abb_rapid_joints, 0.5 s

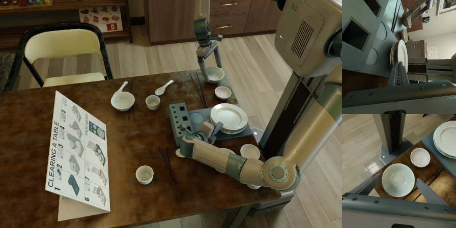R joints 76 70 -123 130 -100 50 -74, 284 -295 52, -26 31 -91, 77 64 0, 128. L joints 49 30 -80 81 122 -85 -16, 388 58 60, -75 -52 -41, -34 -23 91, 3. Torso joints 796. Base. Camera 809 712 1039, -18 -61 -77, -97 26 2
T_ROB_R: MoveAbsJ [76.4,70.3,-122.9,129.8,-100.0,50.3,-74.1], vmax, fine, tool0;
T_ROB_R: g_MoveTo 127.8;
T_ROB_L: MoveAbsJ [48.5,30.5,-79.7,81.3,122.1,-85.4,-16.2], vmax, fine, tool0;
T_ROB_L: g_MoveTo 3.4;
Set_torso [796.3];
Set_base [0.0,0.0,0.0];

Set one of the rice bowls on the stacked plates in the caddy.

T_ROB_R: MoveAbsJ [76.6,70.5,-122.8,130.0,-99.7,50.5,-74.4], vmax, fine, tool0;
T_ROB_R: g_MoveTo 101.8;
T_ROB_L: MoveAbsJ [49.0,30.8,-80.1,82.7,120.8,-84.4,-14.9], vmax, fine, tool0;
T_ROB_L: g_MoveTo 18.4;
Set_base [0.1,0.1,0.0];
